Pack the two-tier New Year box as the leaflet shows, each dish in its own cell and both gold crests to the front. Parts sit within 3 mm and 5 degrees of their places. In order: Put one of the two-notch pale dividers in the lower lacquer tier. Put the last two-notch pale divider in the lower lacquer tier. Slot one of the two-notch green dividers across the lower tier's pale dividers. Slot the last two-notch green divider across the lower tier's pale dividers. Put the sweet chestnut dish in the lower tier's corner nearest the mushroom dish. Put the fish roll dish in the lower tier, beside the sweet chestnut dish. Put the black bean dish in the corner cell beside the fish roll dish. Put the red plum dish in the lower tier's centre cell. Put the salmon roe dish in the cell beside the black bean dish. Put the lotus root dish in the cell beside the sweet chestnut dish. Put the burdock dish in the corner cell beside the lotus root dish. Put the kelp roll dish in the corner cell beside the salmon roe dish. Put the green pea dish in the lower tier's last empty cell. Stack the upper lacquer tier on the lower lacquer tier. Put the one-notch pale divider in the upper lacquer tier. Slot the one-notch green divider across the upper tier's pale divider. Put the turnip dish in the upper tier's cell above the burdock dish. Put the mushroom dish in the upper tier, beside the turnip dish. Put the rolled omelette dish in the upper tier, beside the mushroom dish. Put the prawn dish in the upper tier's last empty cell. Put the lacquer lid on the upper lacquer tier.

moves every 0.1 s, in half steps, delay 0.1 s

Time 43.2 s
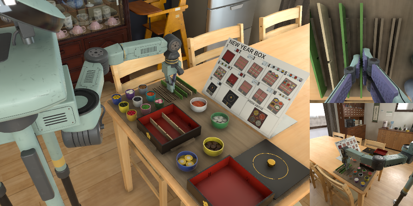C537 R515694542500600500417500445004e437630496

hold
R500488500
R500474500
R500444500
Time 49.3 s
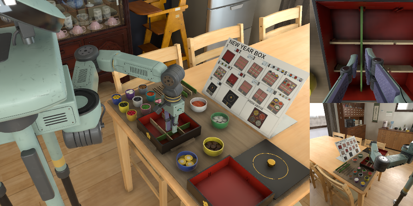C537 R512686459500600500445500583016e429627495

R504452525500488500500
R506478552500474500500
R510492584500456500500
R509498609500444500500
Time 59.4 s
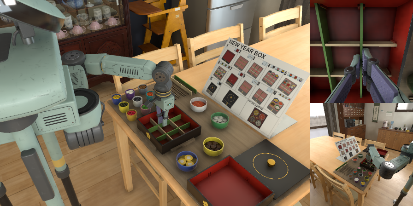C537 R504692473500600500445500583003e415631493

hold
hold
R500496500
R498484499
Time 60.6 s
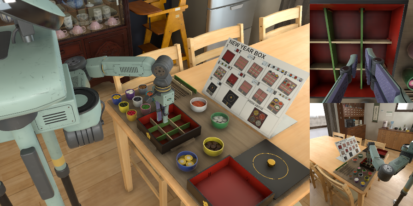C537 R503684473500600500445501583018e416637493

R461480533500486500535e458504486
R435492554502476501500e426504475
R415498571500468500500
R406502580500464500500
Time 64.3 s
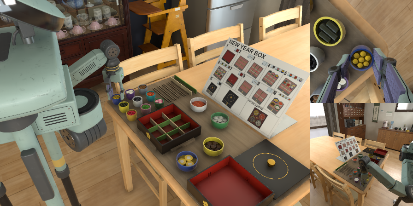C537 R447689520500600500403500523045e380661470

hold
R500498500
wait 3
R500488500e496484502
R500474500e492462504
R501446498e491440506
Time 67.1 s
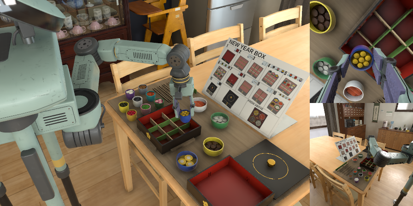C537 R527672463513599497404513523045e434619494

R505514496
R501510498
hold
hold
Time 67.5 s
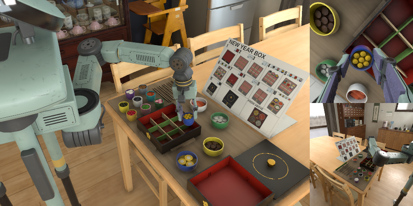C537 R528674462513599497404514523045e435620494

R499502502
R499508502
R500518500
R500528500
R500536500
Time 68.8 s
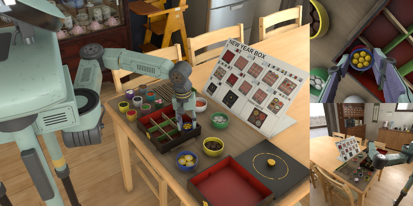C537 R528687462513599497404514523045e435626495

hold
R500500500500500500510
R500500500500500500504
hold
hold
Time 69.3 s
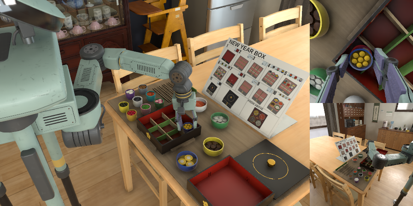C537 R528687462513599497404514523049e435626495

R499498502498500493500
R496492502496500482500
R494490501494500481500
hold
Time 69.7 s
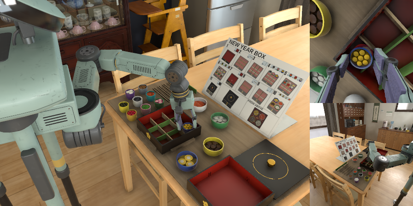C537 R527686463521598495405522523049e431628495

R501498498500500497483
hold
R500500500
hold
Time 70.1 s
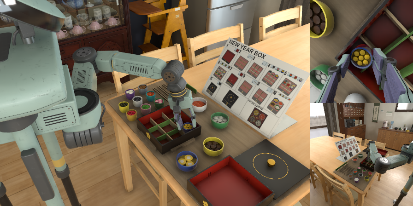C537 R527685462524597495406524523043e427629495

hold
hold
R500494500
R500482500
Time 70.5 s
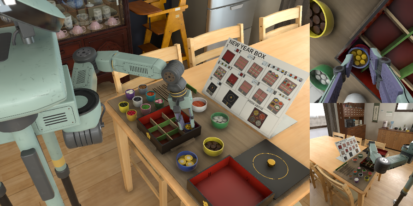C537 R527685462524597495406524523032e427629495

R499468502500500500529
R498458503
R493464512502502501500
R484480528502506504500
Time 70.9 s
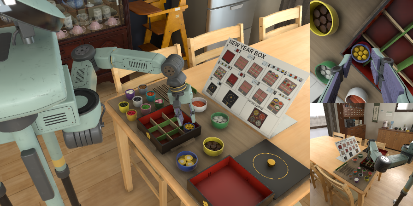C537 R527678463524597495406524523043e427626495

R470496550502508507500
R455500574504512511500
R444500593506516512500
R440500600506518515500
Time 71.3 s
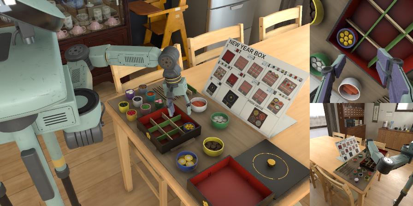C537 R519677475518598496406518530061e421626493

R438500603506518515500
R437500605506520515500
R440502600506518515500
R450502585505514514500
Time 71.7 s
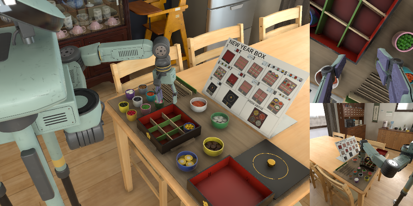C537 R506677497507600498410508544061e413626491

R461502566504512511500
R476502539504508508500
R487508520
R497514508
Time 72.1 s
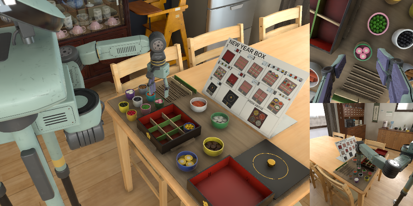C537 R499677509501600500414501551061e411625490

R500514503
R501506498
hold
hold
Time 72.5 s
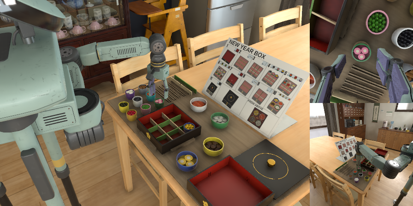C537 R499680509500600500414500551061e411626490

hold
R500502500
R500508500
R500520500
R500530500
R500534500
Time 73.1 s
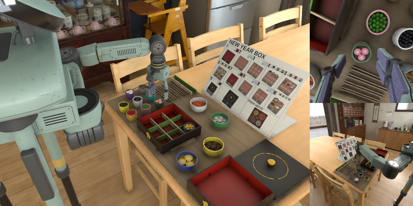C537 R499681509500600500414500550061e411627491

R500534500
R500524500
R500514500500500500479
hold
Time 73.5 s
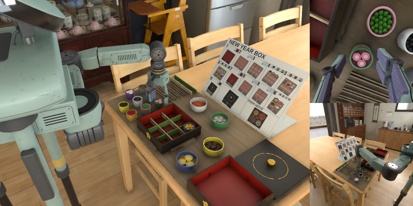C537 R499688509500600500414500550061e410630491

R500502500
hold
hold
hold
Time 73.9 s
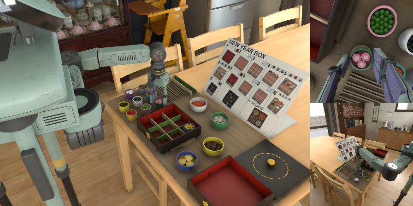C537 R499689509500600500414500551046e410630491

hold
R500502500500500500492
hold
hold
R500492500
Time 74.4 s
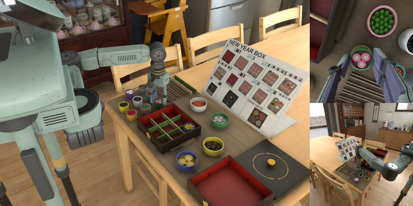C537 R499689509500600500414500551045e410630491

R500478500
R501448498
R504426495
R513426482
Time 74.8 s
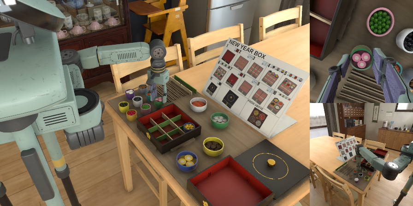C537 R499684509500600500414500550045e410628491

R523446465
R540470440
R552488419
R560498405
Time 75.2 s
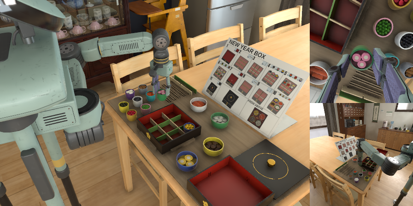C537 R504672502500600500414500550045e414621491

R563500402
R557500413
R550500423
R534504448
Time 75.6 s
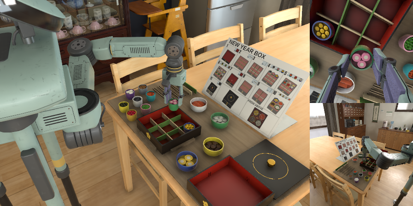C537 R518672481500600501414500550045e430618493

R520506470
R508510489
R502514497
hold
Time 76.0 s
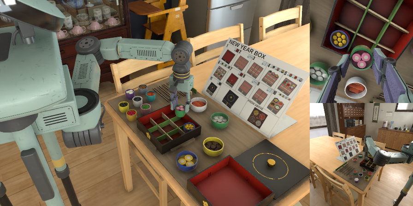C537 R521673475500600500414500551045e433618494

hold
hold
R500502500
R500508500
R500518500
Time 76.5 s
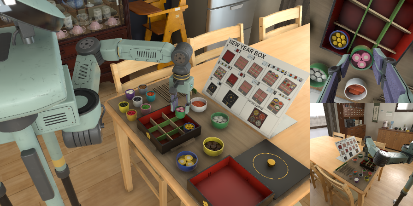C537 R521674475500600500414500551045e433619494

R500528500
R499536502
R500538500
R500538500
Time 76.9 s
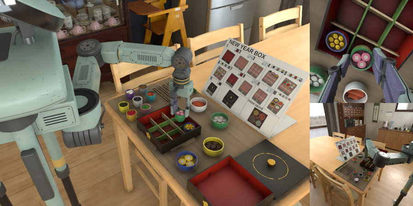C537 R521680475500600500414500551045e433621495

R500532500
R500522500
R500512500
hold
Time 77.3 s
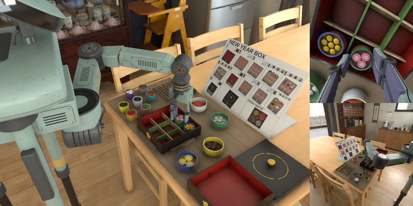C537 R521687475500600500414500550045e433625495

hold
R500502500500500500510
R500502500500500500504
hold
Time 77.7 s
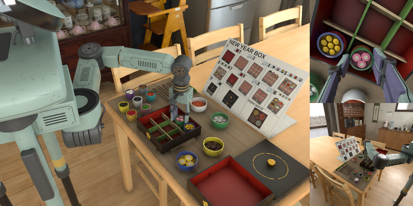C537 R522687475501600500414500551048e433625495

hold
R500494500
R500482500
R499466502500500500512
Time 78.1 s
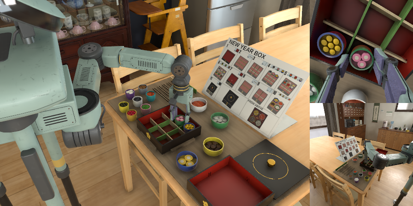C537 R522686475500600500414500551049e433625495

R497450500500498500500
R488454509500488500500
R476474519500474500500
R458490536500454500500
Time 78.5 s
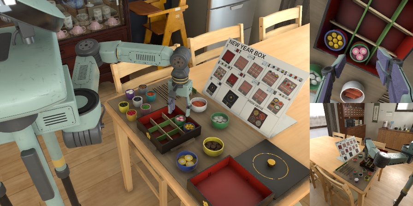C537 R520678476501600500411500545061e432621494

R439498552500432500500e428484483
R423500563500418500500e416478475
R416500570499410502500e414482471
R415500571499406502500
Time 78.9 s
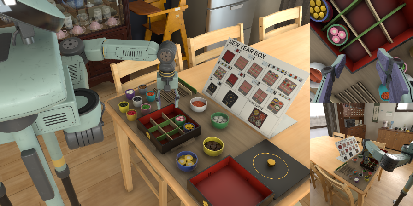C537 R504677489501600500401501487061e413616489

R412500572500404500500
R413500570500406500500
R412500572500406500500
R421500566499414502500
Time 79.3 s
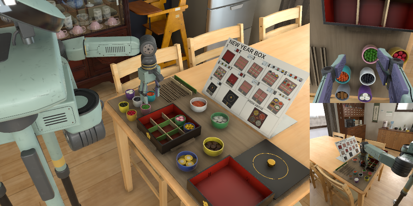C537 R485677505501600500433501425061e397614481

R430500557500426503500
R448502543502444501500
R467504528502462501500
R483508512500482500500
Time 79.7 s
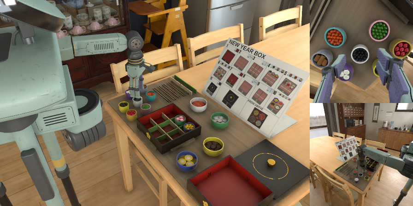C537 R474677514500600500471500404061e391612477

R495512504
R500512500
hold
R500502500
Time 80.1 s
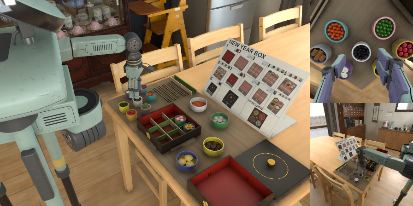C537 R473680515500600500473500404061e391613477

hold
hold
R500504500
R500508500
R500520500
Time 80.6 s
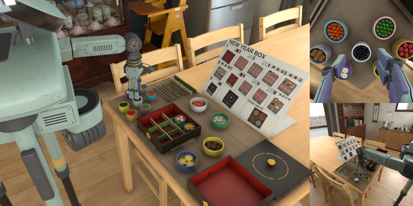C537 R473680515500600500473500404061e391613477

R499530502
R499536502
R500534500
R500524500
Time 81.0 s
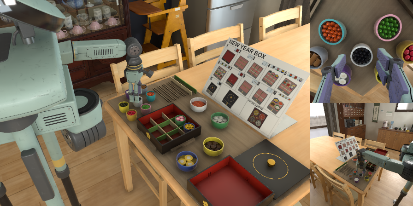C537 R473686515500600500473500404061e391616478

R501512498500500500479
hold
R500504500
hold
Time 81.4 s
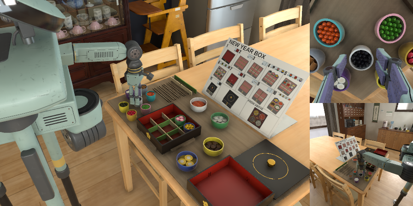C537 R473689515500600500473500404054e391617478

hold
hold
hold
R500500500500500500492
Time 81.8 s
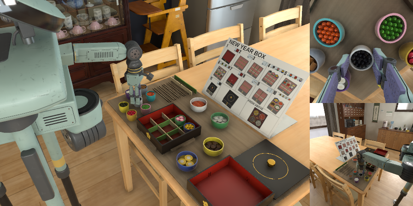C537 R473689515500600500473500404045e391618478

hold
hold
R500488500
R500472500
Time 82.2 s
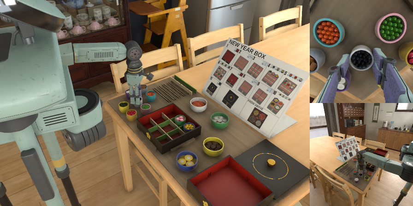C537 R473689515500600500473500404045e391618478

R501444498
R508420493502500501500
R526426482503500500500
R547450467503500500500e522488511
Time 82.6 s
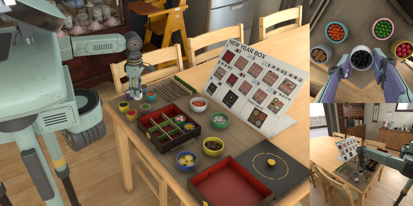C537 R474676514500600501473501404045e391612477

R570474450506500499500e535508526
R588492436508500499500e552500531
R600500425510500497500
R604500423511500496500e577498537
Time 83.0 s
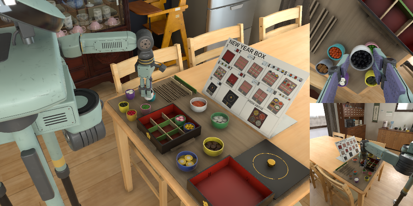C537 R489671502501600506473506404045e398611481

R597500430509500494500e579514538
R587500437508502496500e579508531
R559502457
R536504472504500498500
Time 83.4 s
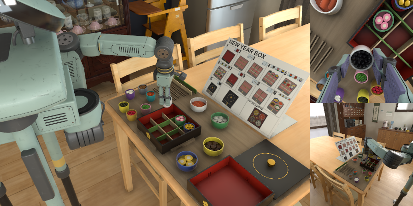C537 R510672487503599513473513405045e418610489

R516510489
R506514495
R500510500
hold
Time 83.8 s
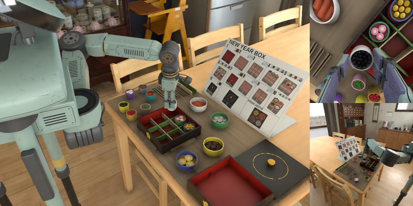C537 R512674486504599514473514405045e420610489

hold
R500500500
hold
R500502500
R500506500
R500518500
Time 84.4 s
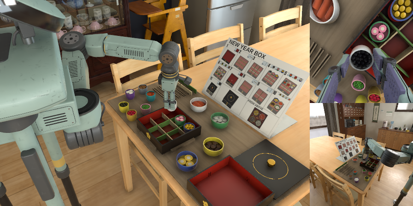C537 R512674486504599514473514405045e420611489

R500530500
R498536499
R500538500498502499500
R500536500
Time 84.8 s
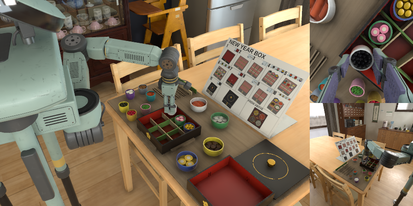C537 R512681486504599514473514405045e420613490

R500534500
R500522500
R500510500
hold
